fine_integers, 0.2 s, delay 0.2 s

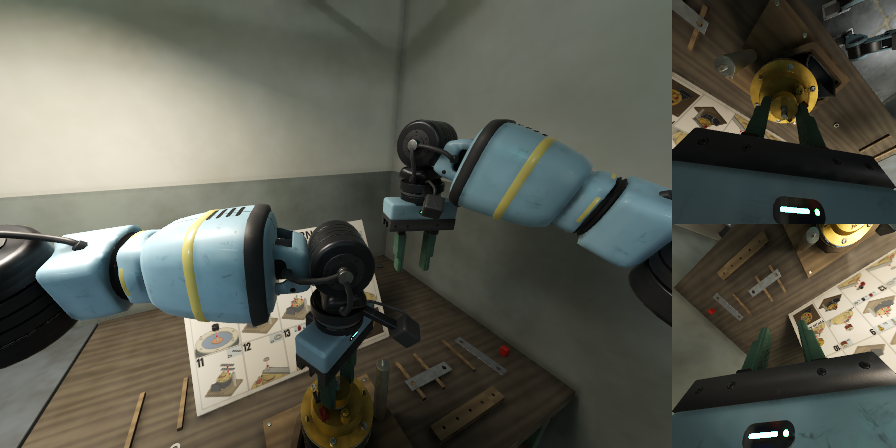R 608 -139 251, 1 1 -100, -9 100 1, 38. L 463 -3 133, 0 0 -100, -80 60 0, 36. Base. Camera 218 0 471, 94 0 -34, 0 -100 0
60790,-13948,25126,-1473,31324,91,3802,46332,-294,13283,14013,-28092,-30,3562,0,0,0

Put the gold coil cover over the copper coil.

60791,-13944,25126,-1474,31323,91,3803,46338,-293,13281,14016,-28091,-35,5062,7,-14,0
